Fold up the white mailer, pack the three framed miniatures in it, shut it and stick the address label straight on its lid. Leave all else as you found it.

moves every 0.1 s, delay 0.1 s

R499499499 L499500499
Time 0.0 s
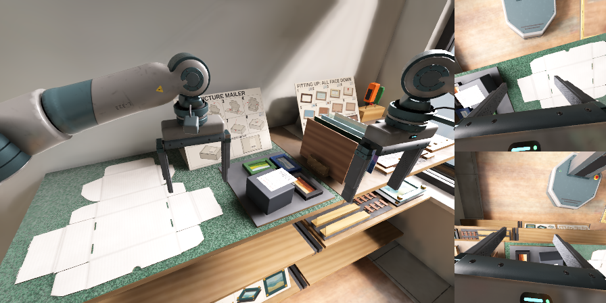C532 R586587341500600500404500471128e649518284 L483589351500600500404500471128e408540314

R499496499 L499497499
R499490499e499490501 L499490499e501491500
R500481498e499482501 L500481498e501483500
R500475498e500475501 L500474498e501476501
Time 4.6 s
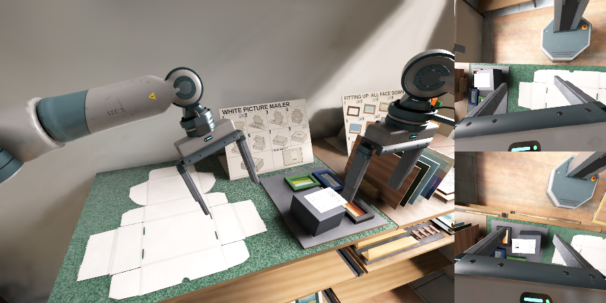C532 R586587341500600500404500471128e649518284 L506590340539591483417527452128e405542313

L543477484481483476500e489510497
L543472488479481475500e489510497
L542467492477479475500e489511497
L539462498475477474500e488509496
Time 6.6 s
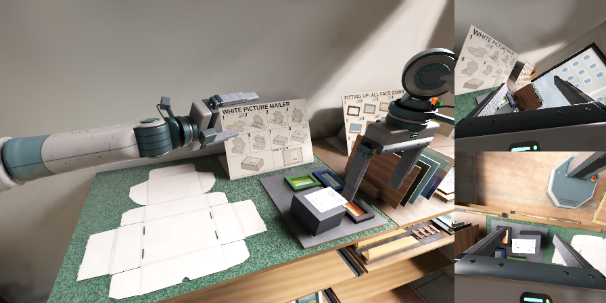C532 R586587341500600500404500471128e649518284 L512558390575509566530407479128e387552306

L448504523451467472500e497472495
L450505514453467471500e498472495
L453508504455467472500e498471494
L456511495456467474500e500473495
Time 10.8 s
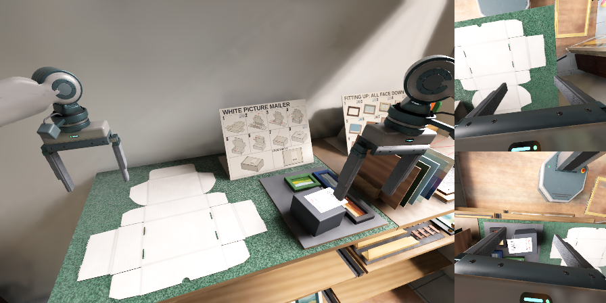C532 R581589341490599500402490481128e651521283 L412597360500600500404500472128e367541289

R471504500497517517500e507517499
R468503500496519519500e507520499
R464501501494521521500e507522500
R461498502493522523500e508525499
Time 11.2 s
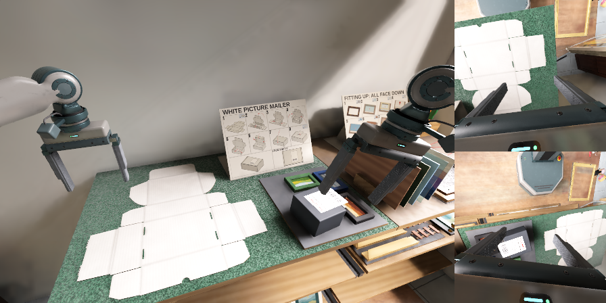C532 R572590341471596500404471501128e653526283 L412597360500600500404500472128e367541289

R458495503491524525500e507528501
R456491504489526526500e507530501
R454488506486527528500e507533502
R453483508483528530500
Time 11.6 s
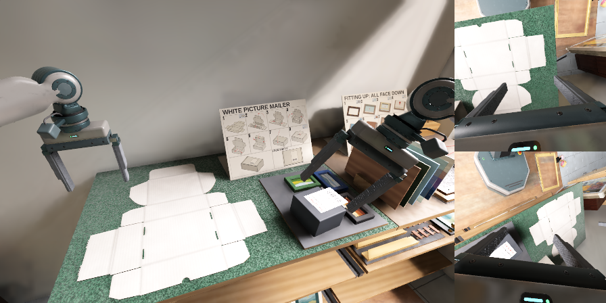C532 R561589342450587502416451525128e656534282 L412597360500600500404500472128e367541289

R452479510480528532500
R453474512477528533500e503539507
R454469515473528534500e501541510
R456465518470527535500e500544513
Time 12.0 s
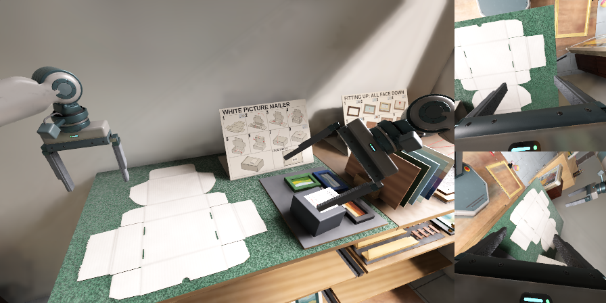C532 R544582346422562506454437563128e657544283 L412597360500600500404500472128e367541289

R458462521466526537500e497544514
R461460524463525538500e496545516
R465459527459523539500e492543519
R469459530456521539500
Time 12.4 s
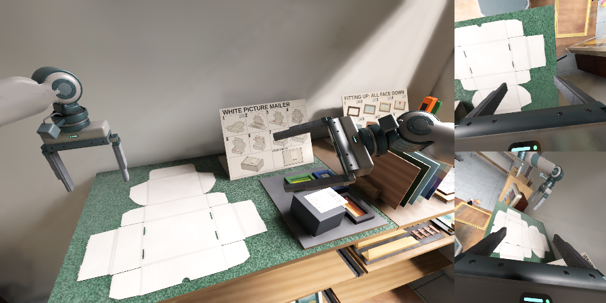C532 R531570353406531514499458591128e657557287 L412597360500600500404500472128e367541289

R472461532453518540500
R474464535451516540500
R476468537449513540500
R477473539447511540500
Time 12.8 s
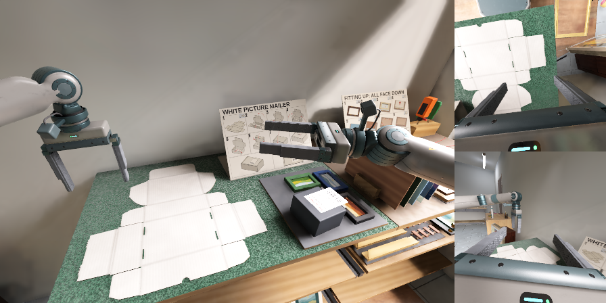C532 R522558364403499526525515596128e653571293 L412597360500600500404500472128e367541289

R477480539445509539500
R476487540444507539500
R474495539443505538500
R471503537442503537500e464527539
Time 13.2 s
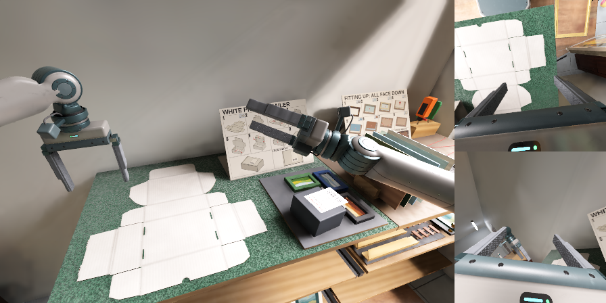C532 R515552377412479542512575564128e646581303 L412597360500600500404500472128e367541289

R467512534442502536500e462521540
R463519530442501534500e461516540
R459526524443501532500e457512541
R455532518443502530500e455508541
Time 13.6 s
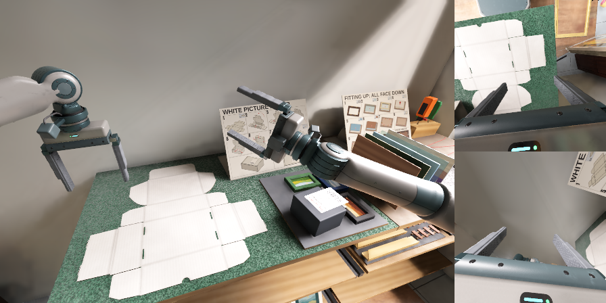C532 R504555389422478558477597506128e635589315 L412597360500600500404500472128e367541288

R452538512444503527500e454504541
R451542505445504524500e451498541
R451547499447505521500e451494539
R453551493448507517500e449488538
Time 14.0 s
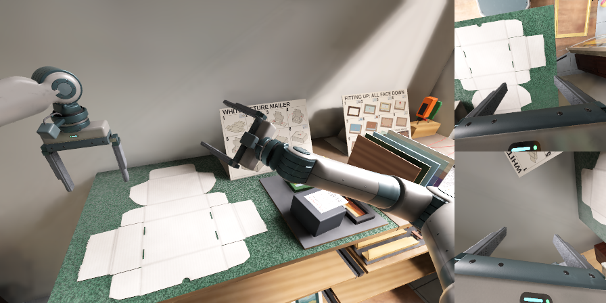C532 R489567393428495569449571452128e621591328 L412597360500600500404500472128e367541288

R457556489448511513500e447481538
R465559489449514508500e449474536
R478558491453516501500e454467532
R491553495459515495500e465466525
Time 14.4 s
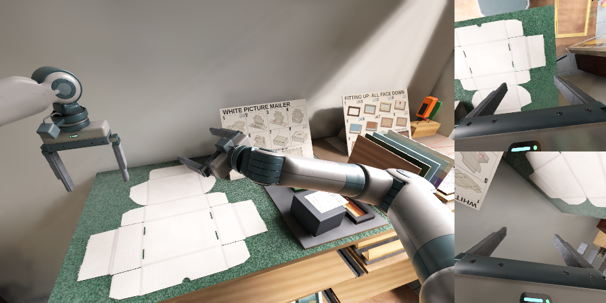C532 R477583391433520572435532431128e605587340 L412597360500600500404500472128e367541288

R503545497464514491500e472463520
R510537497468512490500e478464515
R515529495471512489500e483465512
R516524491473511489500e484467510
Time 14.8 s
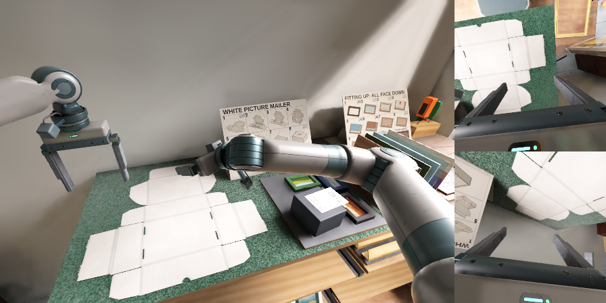C532 R476600390449557564424505435128e595576347 L412597360500600500404500472128e367541288

R518519488475511488500e485468509
R519515485476511488500e486469508
R519510483477510489500e484467507
R519505481478510489500e486469506
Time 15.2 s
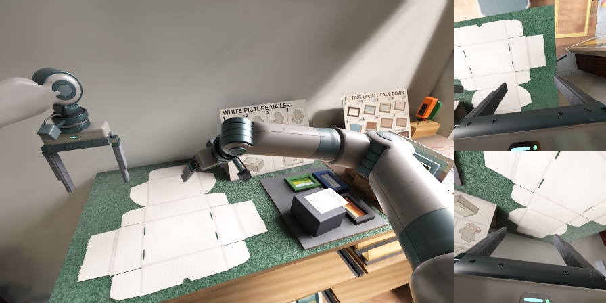C532 R482607387464578550417498444128e591567350 L412598360500600500404500472128e367541288

R519502480480510490500e487470504 Le502501502
R518498479481509490500e488471503
R517496478482509491500e489473502
R516493478483508491500e488476502
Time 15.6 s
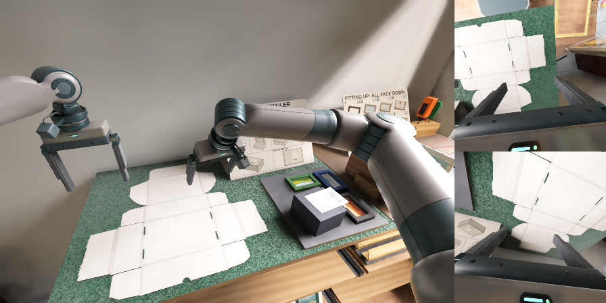C532 R487607381478591535411496454128e587556351 L412596360500600500404500472128e367540288

R515490478484508492500e490476501
R514489478485507492500e490478501
R513488479487506493500e492479500
R512488481488506493500e491481500
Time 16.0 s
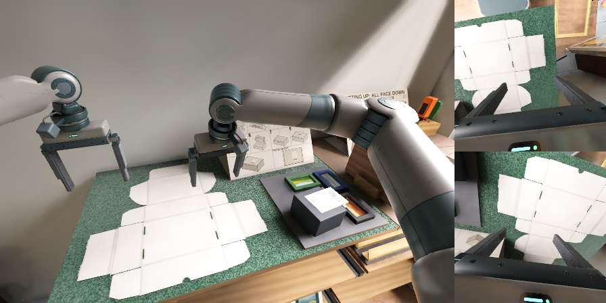C532 R492605375487597521408496462128e584548351 L413597360500600500404500472128e367540288

R511488482489505494500e491484500
R509488484490505495500e492487500
R508488485492504496500e493489500
R506489487493503496500e495488499
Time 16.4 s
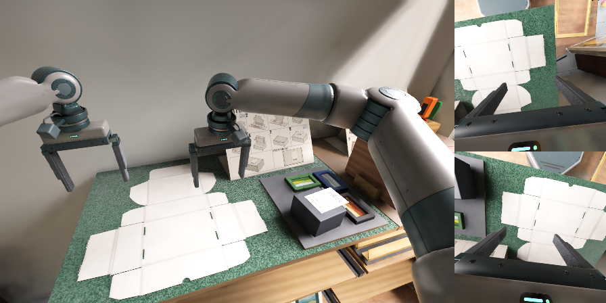C532 R495601369495599509405498467128e583542351 L413597360500600500404500472128e367541288

R505491488494503497500
R504492490495502497500
R503494492496502498500
R503495495
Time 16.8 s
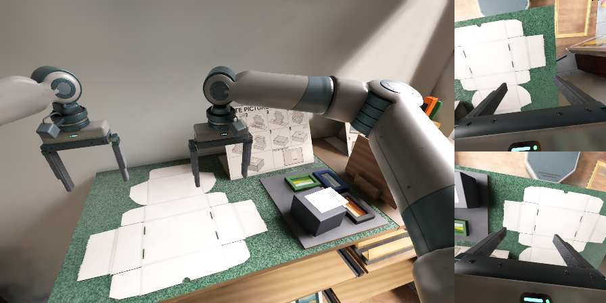C532 R497598365499600502404499471128e581539351 L412597360500600500404500472128e367541288

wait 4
R500500499
hold
R500500498
hold
hold
hold
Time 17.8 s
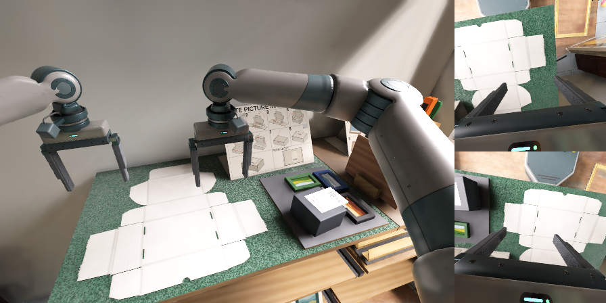C532 R497597364500600500404500472128e581538351 L413597360500600500404500472128e367540288

R486509511506500502489 L500516515502500500486
R472519522513500504478 L499532531504500499473
R459528532518500505500e473510507 L498547545505500499500
R454531536520500506489 L497552550505500499486
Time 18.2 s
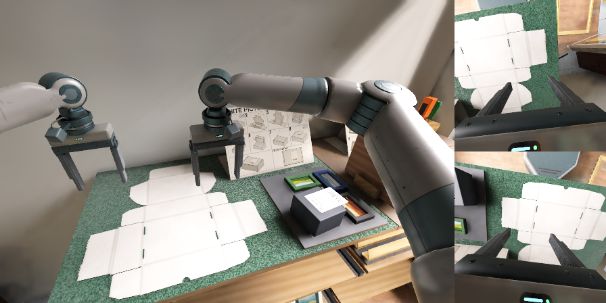C532 R492600368498600507404500472106e579539352 L412602366501600502404501472101e369543290

R453531537521500506500 L497552551506500499500
R454530536521499506489 L497552551507500499487
R454530536522499506500 L497552551507500499500e528531523
R453530537522499507489e477514504 L498553552507500499486e533530525
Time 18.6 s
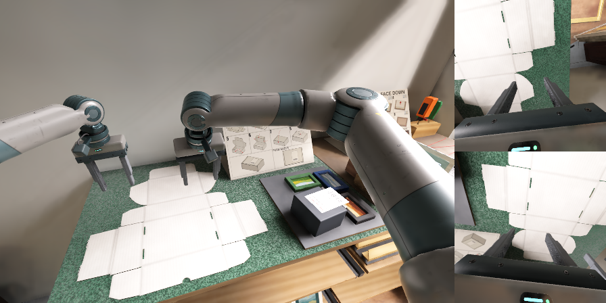C532 R478610380492595529404501472084e569543353 L412619382503600507404505472074e376553297

R454531537522500507500e466524504 L498553552507499499500
R455532537521500507497 L498550549507499499500
R458535538518500506500 L498536535
R461536539515500505500 L498520519504500501500
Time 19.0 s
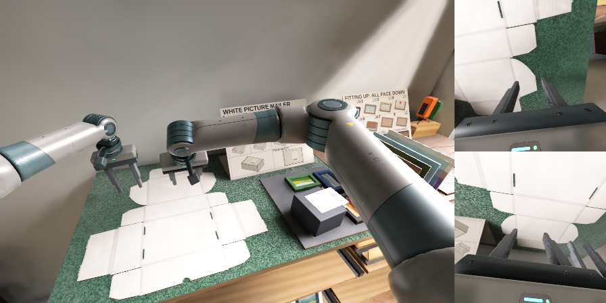C532 R463620392486586549404501472070e559550355 L411636398505599513404508472060e387562305

R468539537512500504500
R473540533510499503500e472535497 L500501501
R482539524507499502500e479530497
R490535515e486526497
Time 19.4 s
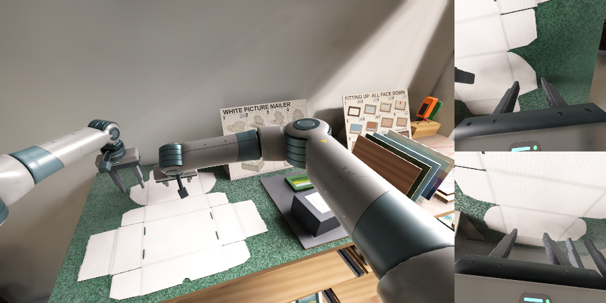C532 R453634404483579559404500472070e549562355 L411640401504599516404508472060e391566307

R497527506e493520498
R499516502e495512499
R500510499
R500508499
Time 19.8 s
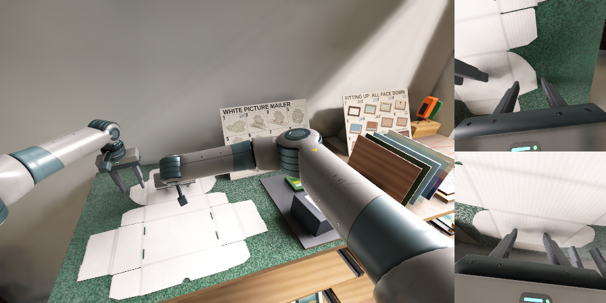C532 R451641407482577561404500471070e545567354 L411639402504599516404508472060e391565307

hold
hold
hold
hold
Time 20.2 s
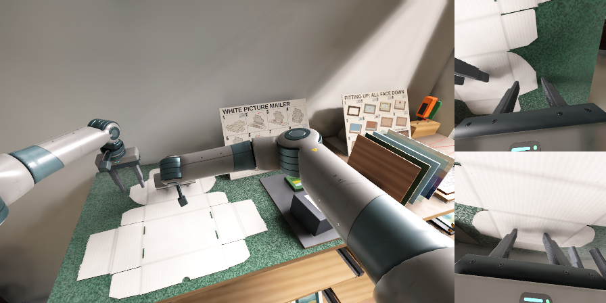C532 R451640407481576562404500471070e545567355 L410638402504599516404508472060e391565308

hold
L501500500
L501500501
hold
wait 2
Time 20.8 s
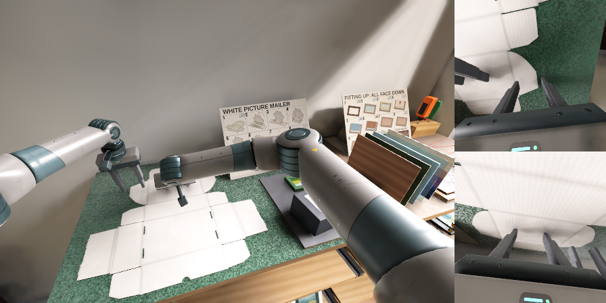C532 R451640407481576562404500471070e545567355 L411638402504599516404508472060e391565308

R500509499 L501508502
L502516504
L502516504500501500500
L502510503
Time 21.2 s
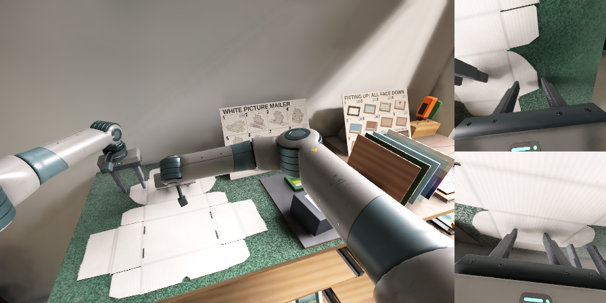C532 R451640407481576562404500471070e545567355 L411640403504599516404508472060e393566309

L504503502
L507503503
L510502504
L512502504
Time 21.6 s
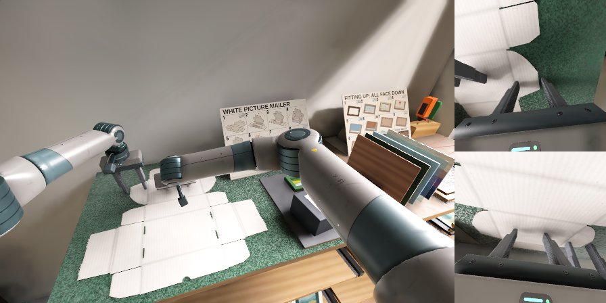C532 R451640408481576562404500471070e545567355 L412642404503599515404507473060e395568310

L510502503
hold
hold
hold
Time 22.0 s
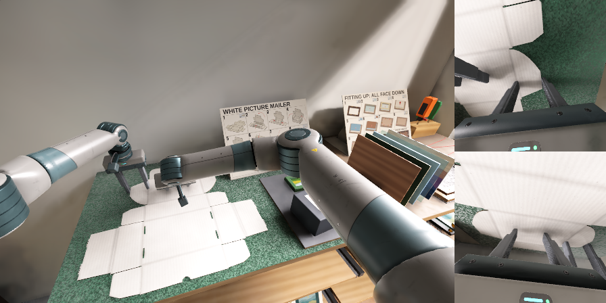C532 R451640408481576562404500471070e545567355 L413642405502599515404506473061e397568311

L507494501
L508487501
L510480502
L513478503
L516478504
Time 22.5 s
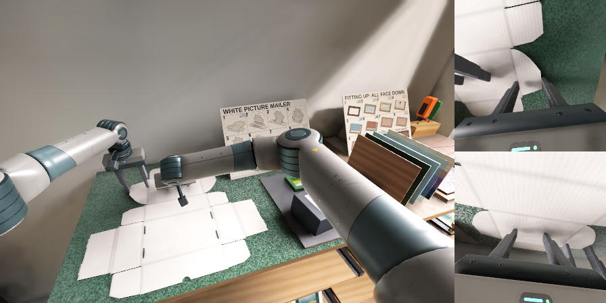C532 R451640407481576562404500471070e545567355 L414639405502599515404506473061e397566311

L519479505
L521482505e512488506
L520485505501500496511
L506489501502501487500
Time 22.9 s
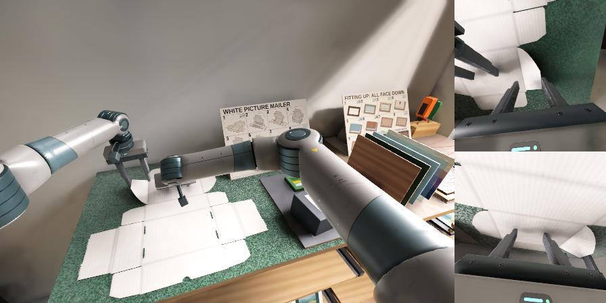C532 R451640408481576562404500471070e545567355 L417632406502599515404506473062e399562312

R500507498499500500503 L489492496503501477518
R504493490 L472491493505499470500
R507480478500500500510 L470490493507497467512
R512476461503500500500 L477489495507495467500
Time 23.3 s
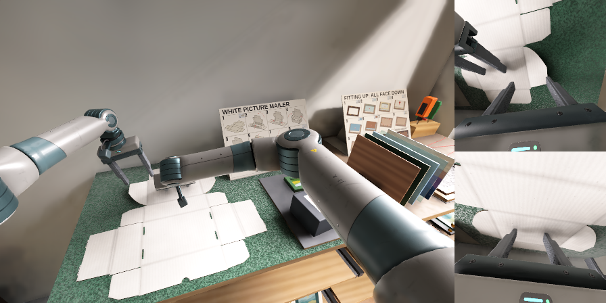C532 R451641407481576562404500471073e545567354 L416629405520596517407524474085e392564308

R516478448507500502510e517491502 L483488497508493467512
R520488438508501502500e513499501 L487490498507492467500
R521495434509501503509e508505500 L488493499507492467510
R520497433509501503500e502511499 L490496500509492468500
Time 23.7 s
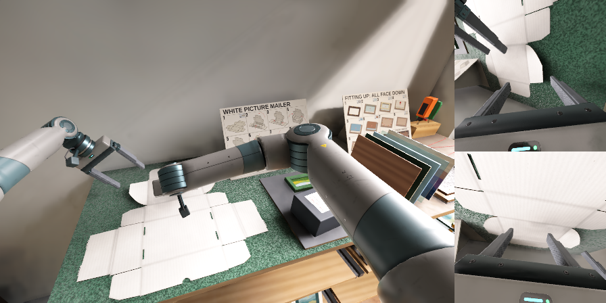C532 R455634392480573566404500471092e551564355 L409626404552581526424558471109e381572301

R520499432509501503509e497514499 L492499499512492469509
R521499432509501502500e490517498 L494501498515492470500
R521500432509500502500e483520496 L494502497515492472500
R520502434508500502500e479523495 L496501498511494480500
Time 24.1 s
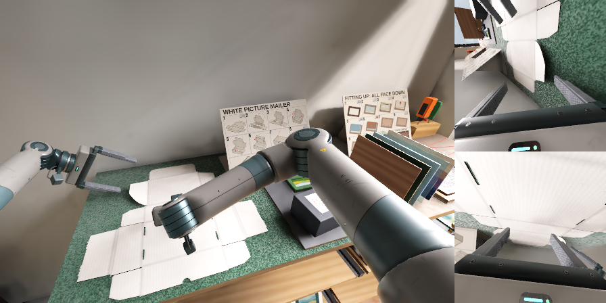C532 R462634371478565573404500472110e551568355 L407626404573556539451583474128e377584294

R519505439507500502500e475526493
R515515453e478529492 L501499499503499496500
R510522469503501501500e484528493
R506523484e492522495
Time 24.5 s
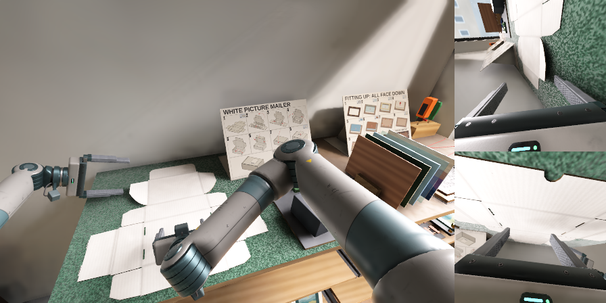C532 R467635352477559578404500471110e545576353 L405626404579538548467592480128e375592290

R503520493e496515496
R502515497
R502514498
R502515499
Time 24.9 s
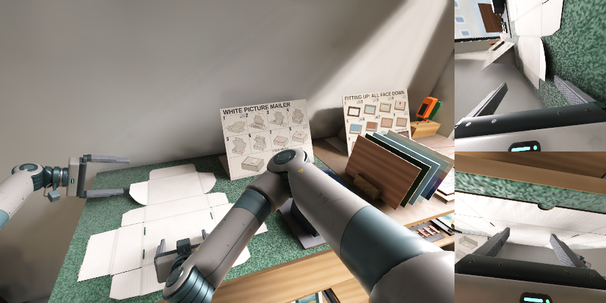C532 R468641348477556579404500472110e542581352 L405626404579538548467593481128e375593290

L501501500
R502515500
hold
hold
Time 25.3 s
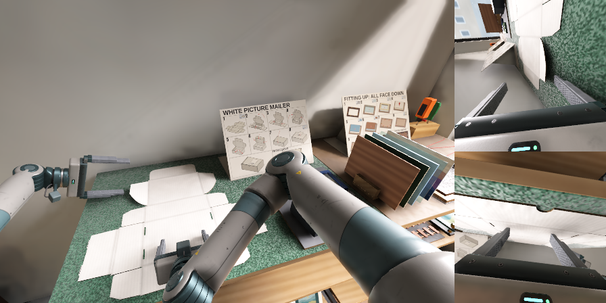C532 R468641349477554581404500473110e541582352 L405627405579538548467593481128e376593291

hold
hold
hold
L502500500
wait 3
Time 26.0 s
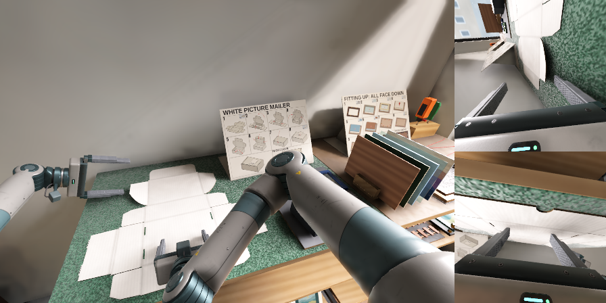C532 R468641349477554581404500473110e541582352 L405627405579538548467593481128e376593291

L514500508
L527500515
L538499522
L540498523
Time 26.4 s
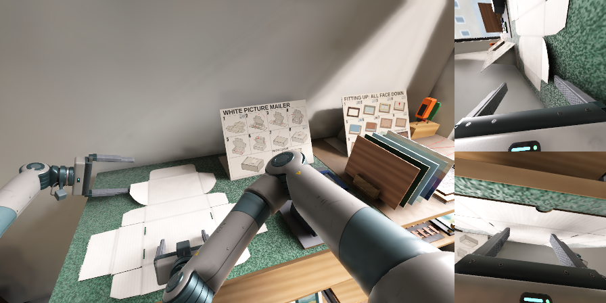C532 R468641349477554581404500473110e541582353 L410627407579538548468593481128e378593293

L537496521
L533493519
L531487516500499500500
L530481513e507492509
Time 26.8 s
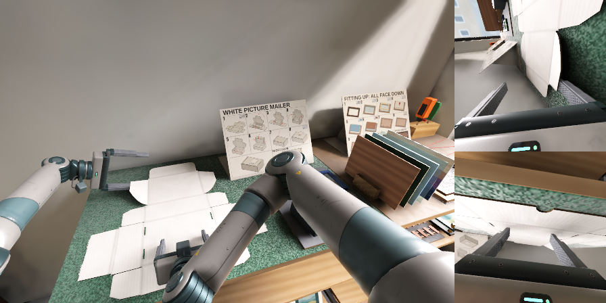C532 R468641349477554581404500473110e541582352 L421625414579538548467592481128e385592298

L530468506500501499500e499488504
L526455497500503500500
L521445486500506499500
L517442477500509500500
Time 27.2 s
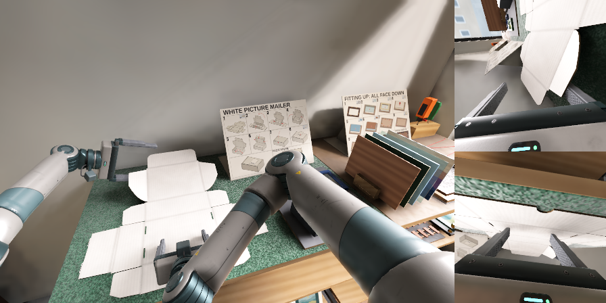C532 R468641349477554581404499472110e541582352 L429615415580538547467592481128e385589300

L514444469500511499500
L514446464500513499500
L514450458500515499500e484480494
L515453454500516500500e484480492
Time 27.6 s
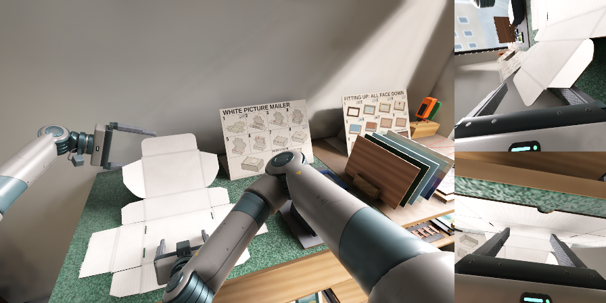C532 R468641349477554581404500472110e541582352 L434597406585538537465593485128e378583297

L516459449500515500500e480485487
L516464446500512500500
L517471443
L518478440499505500500
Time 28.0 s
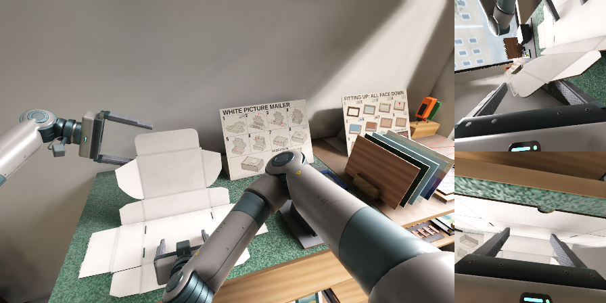C532 R468641349477554581404500473110e541582352 L438585392589538526463592490128e371578292

L519489439
L520500440499502502500e470505463
L520516444498501504500
L520529449497501507500
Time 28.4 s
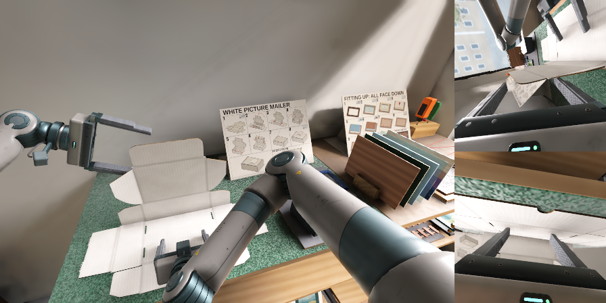C532 R468641349477554581404500472110e541582352 L444580371589540522461592491128e361579281

L518543457497501508500
L516552467497501510500
L514559479496501512500
L511560489496501513500e502505501
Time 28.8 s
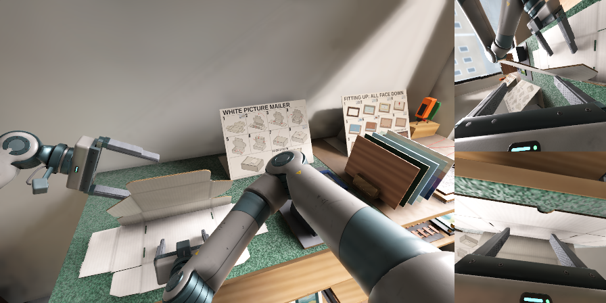C532 R468641349477554581404500472110e541582353 L450593358585548521453588489128e355582272

L509553491497501510500
L507543489
L504528490
hold
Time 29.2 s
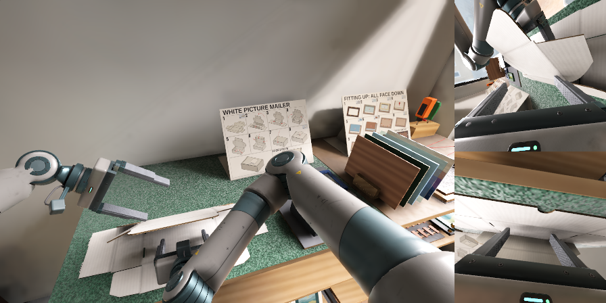C532 R468641349477554581404500473110e541582353 L452609354580557519444582487127e355584271

hold
hold
hold
hold
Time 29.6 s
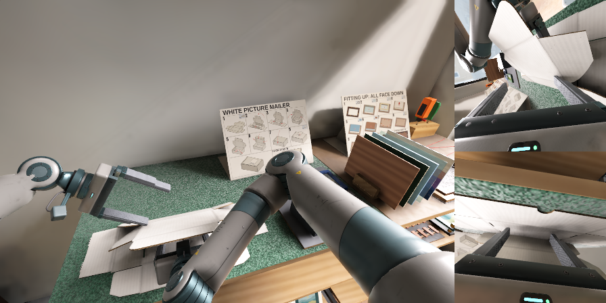C532 R468641349477554581404500473110e541582353 L453611353580557519444582487127e354585270

hold
hold
hold
hold
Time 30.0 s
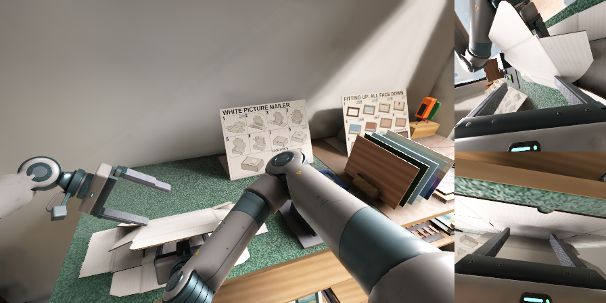C532 R468641349477554581404500473110e541582353 L453611353580557519444582487127e354585270

L490501508500501500469
L480499515500501500460
L470496521500501500460
L465494522501501500460
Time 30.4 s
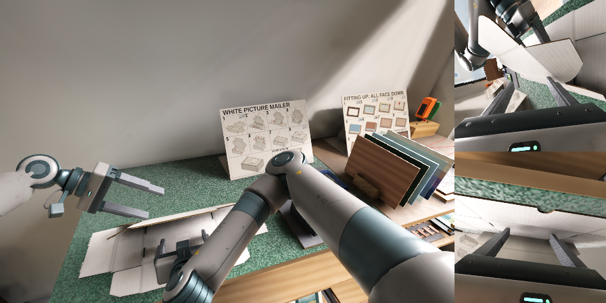C532 R468640349477554581404500473110e541582353 L449611356580557518444582487078e355586270

L456497523501501501460
L447499524500501501468
L439503521
L435504516500500500496e498493500
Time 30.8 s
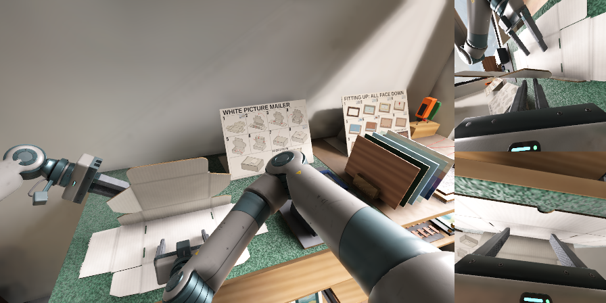C532 R468641349477554581404500473110e541582353 L435610363580558517444582488017e355585272

L433504509
L433505504
L440505496503501502500
R503513498 L451507488506503505505
